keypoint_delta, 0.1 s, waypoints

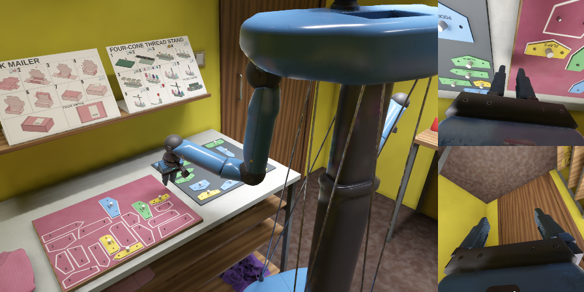R 728 674 1439, -17 82 54, -95 0 -30, 94. L -230 778 1169, -21 93 29, -81 -1 -58, 25. Base. Camera 846, -1 46 89, 100 2 0

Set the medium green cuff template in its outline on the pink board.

R500500500 L532501582507498518514497505 B499500500
